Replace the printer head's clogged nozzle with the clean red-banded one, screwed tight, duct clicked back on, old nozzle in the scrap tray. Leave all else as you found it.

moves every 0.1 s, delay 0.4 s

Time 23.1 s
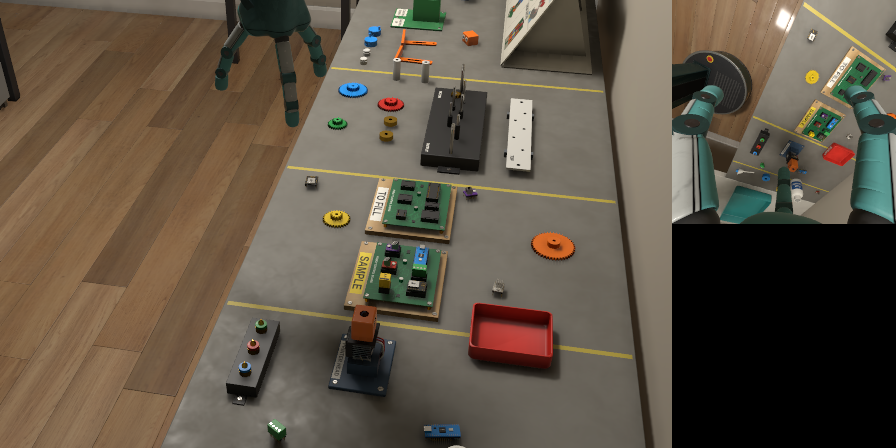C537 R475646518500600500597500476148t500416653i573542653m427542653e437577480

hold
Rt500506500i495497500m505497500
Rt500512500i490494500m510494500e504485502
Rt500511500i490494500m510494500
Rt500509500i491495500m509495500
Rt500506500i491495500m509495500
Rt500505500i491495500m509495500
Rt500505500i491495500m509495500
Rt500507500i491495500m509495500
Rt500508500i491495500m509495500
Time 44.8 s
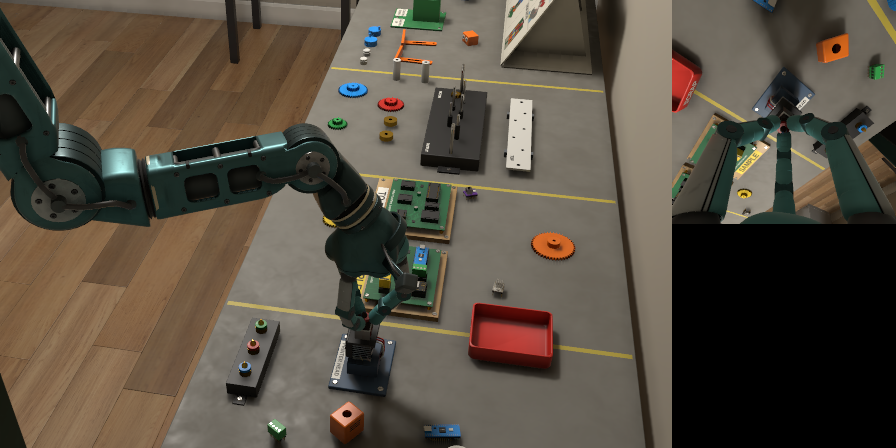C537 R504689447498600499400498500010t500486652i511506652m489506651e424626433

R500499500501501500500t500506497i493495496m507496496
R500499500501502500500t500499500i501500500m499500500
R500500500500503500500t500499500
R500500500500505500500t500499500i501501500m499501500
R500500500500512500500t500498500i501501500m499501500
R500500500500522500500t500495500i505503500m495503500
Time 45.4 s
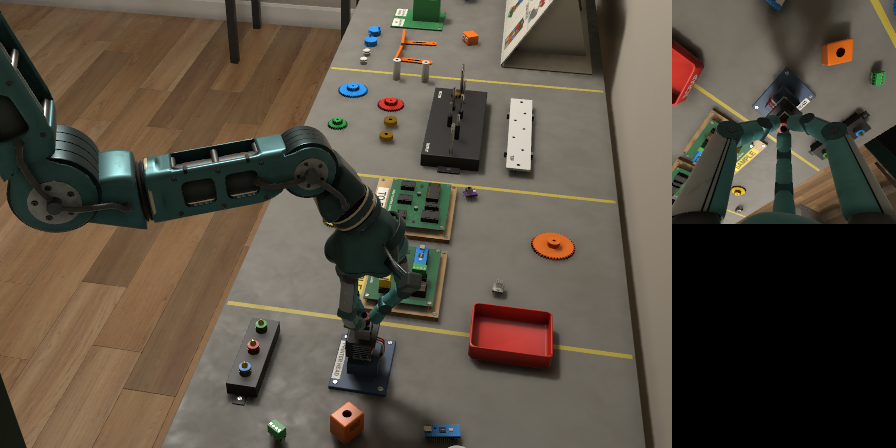C537 R504689447499600500400499498011t500485652i512507652m489507652e423626432

R500500500500534500500t500494500i505503500m494504500
R500501500500544500500t500496500m495503500
R500500501500551500500
R501500501500556500500
R501500501499557500500
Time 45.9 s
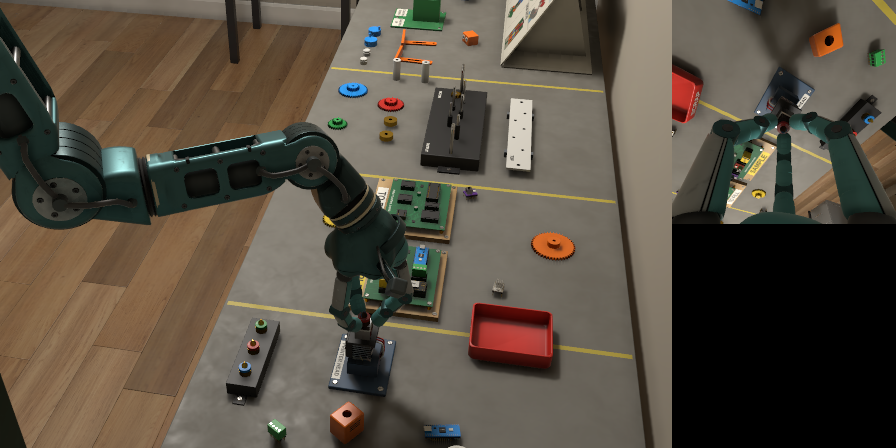C537 R504689447499600500403499524020t500481652i515509652m485509652e424626433

R501500500499557500500
R501500500500557500500
R501500500500557500500
R500499500500557501500
R500499500500557501500
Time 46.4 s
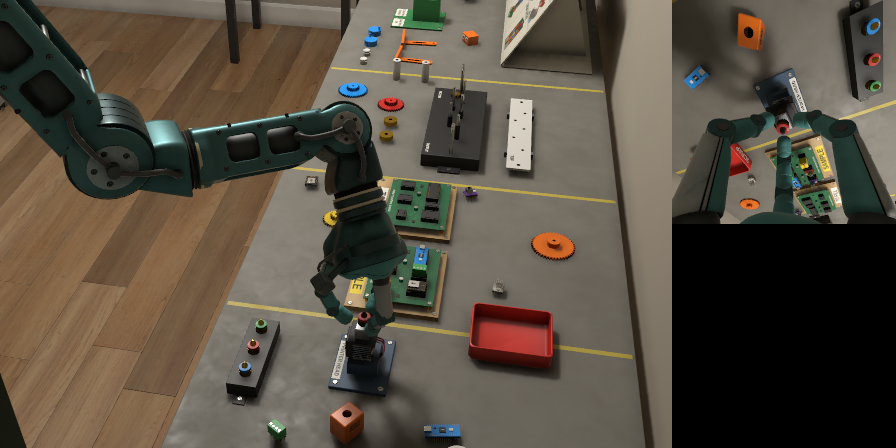C537 R504689447500600501466499594027t500478652i518511652m481511652e435621440

R500500499500557500500
R500500499500557500500
R500500499500557500500
R500499499500557500500
R500499499500557500500
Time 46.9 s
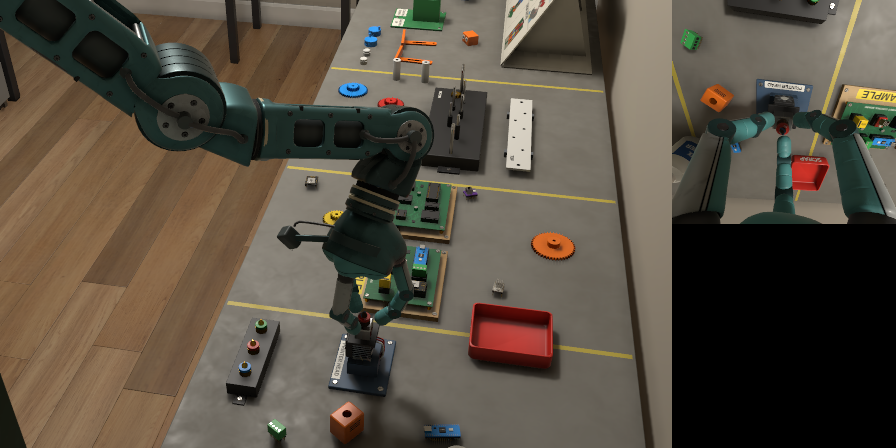C537 R504689448501600501566499576027t500478652i519511652m481511652e455609444

R500500499501557500500
R500500500501557500500
R499500500500557500500
R499500500500557500500
R499501499500557499500
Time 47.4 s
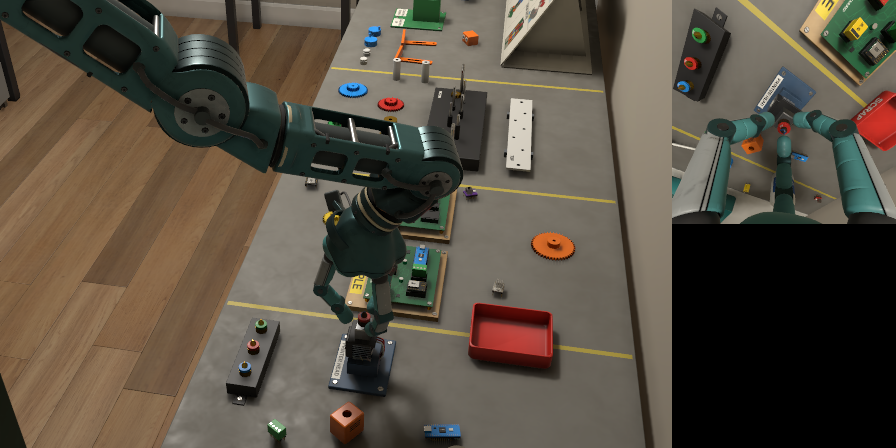C537 R504689447501600499598499479027t500478652i519511652m481511652e462603437

R499500500500557499500
R499500500501557500500
R499500500501557500500
R499501500500557500500
R499501500499556499500
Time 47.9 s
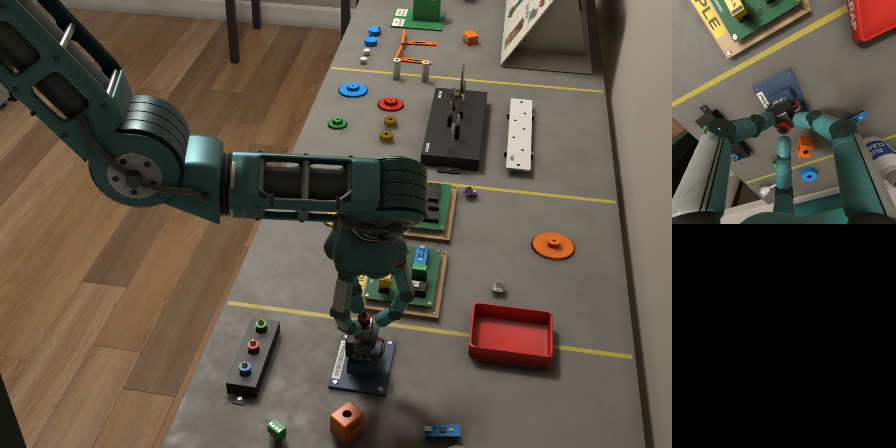C537 R504689447500600498530498405027t500478652i519511652m481511652e447616429

R500500500499554499500
R500499501500548499500
R501500501501538499500
R500500501500523499500
R500500501500509500500
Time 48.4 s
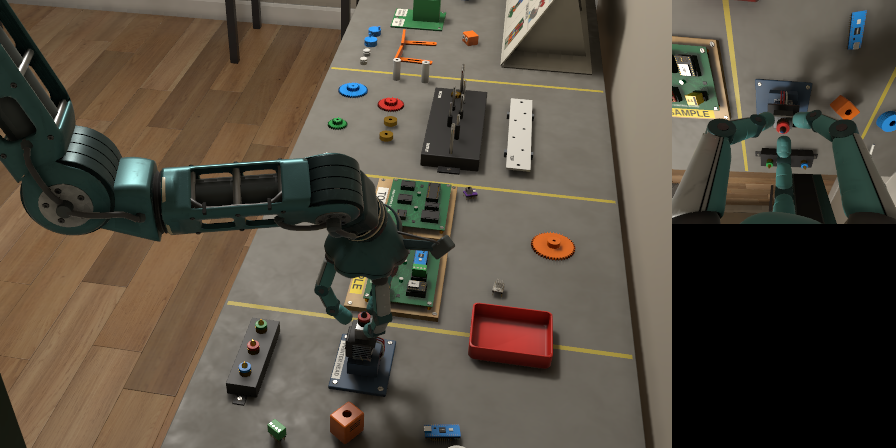C537 R504689447499600499432498427027t500478652i519511652m481511652e429625429

hold
hold
hold
hold
Rt500504500i496498500m503498500
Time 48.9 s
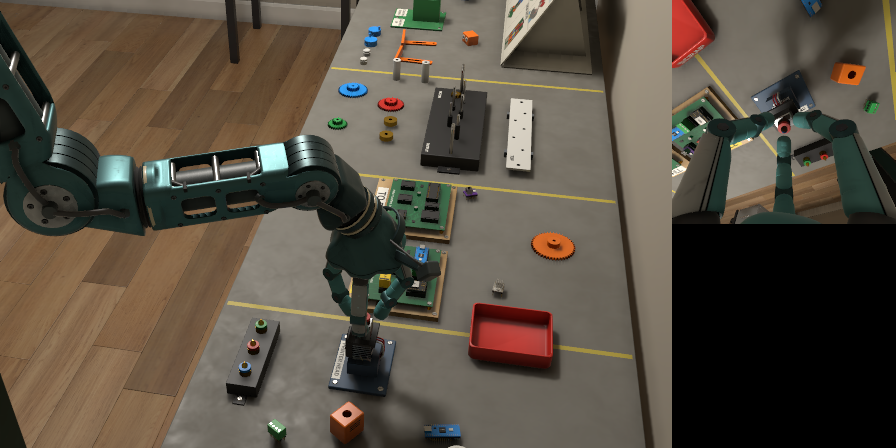C537 R504689447499600500406499466027t500478652i519511652m481511652e423626431

R499501499500499500500t500505500m504498500
Ri496498500
R500500500500499500500t500505500i496498500m504498500
Rt500505500i496498500m504498500
R500500500500498500500t500504500m504498500
R500500500500491500500t500504498i494496497m505497497
R499500500500481501500t500513493i483490489m516491490
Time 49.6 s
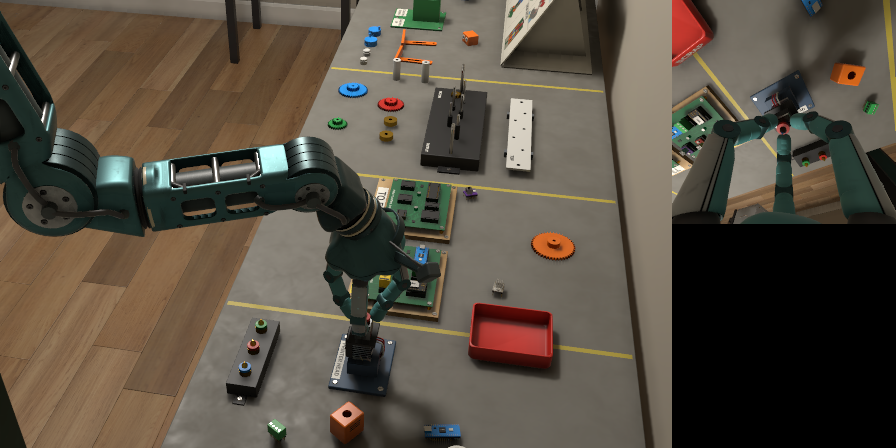C537 R504689447499600500406499465019t500483652i515509652m484509652e423626431

R499501500500469501500t500515491i480489487m518490488
R499500500500459500500i482489488
R499499499500450500500t500517490i479488485m519489487
R500499499500444500500t500521488i475485481m523487483
R500499500500442500500t500523485i472484477m526485480
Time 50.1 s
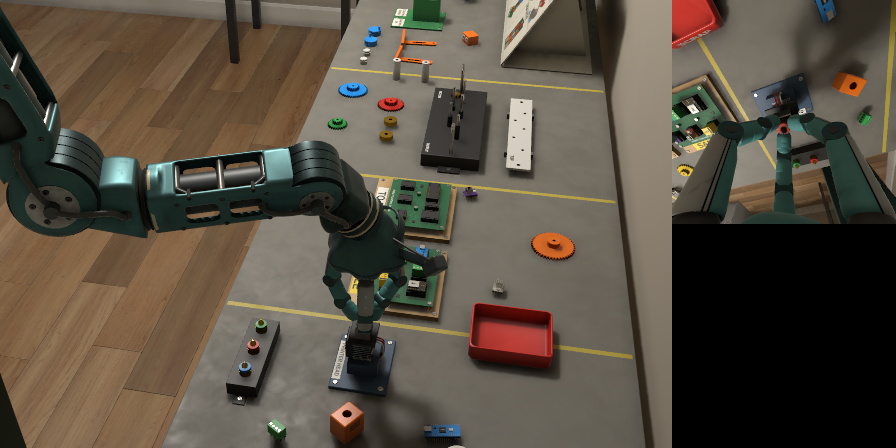C537 R504689447499600499415499447011t500486652i512507652m488507651e424626430

R500499500500441501500t500524485i471483477m526485479
R500499500500441501500m527484479
R500499500500441501500t500525484i470482475m528484477
R500499500500442500500i469482474
R500499500500442500500
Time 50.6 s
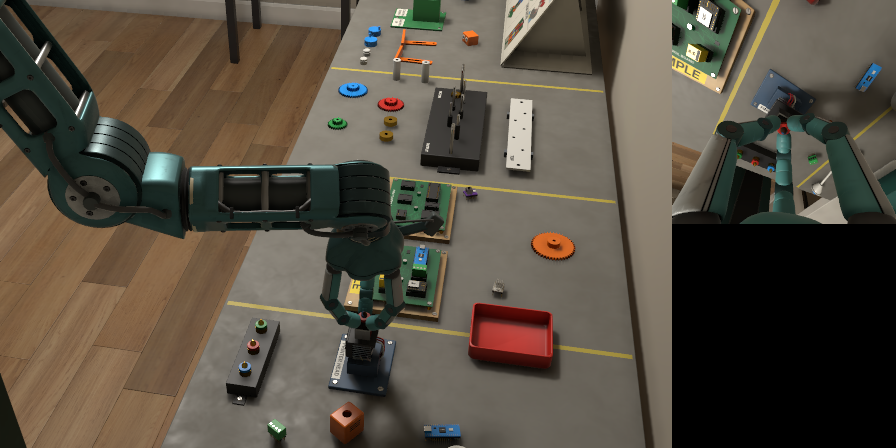C537 R504689447500600498496498400010t500487651i511507651m489506651e436622428

R500499500500442501500
R500499500500442501500
R499499500500442501500
R499498500500442500500
R499498500500442500500
